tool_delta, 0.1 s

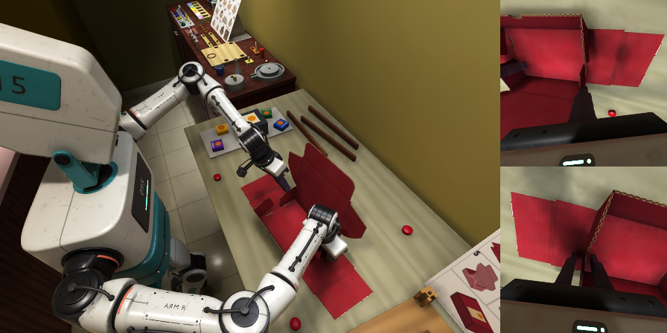R 151 857 385, 14 98 10, -57 0 82, 34. L 44 784 603, 38 93 2, -60 23 76, 0. Base. Camera 874, -8 74 67, 99 11 0

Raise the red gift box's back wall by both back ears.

R500500500500500500466 L500502505499500500501
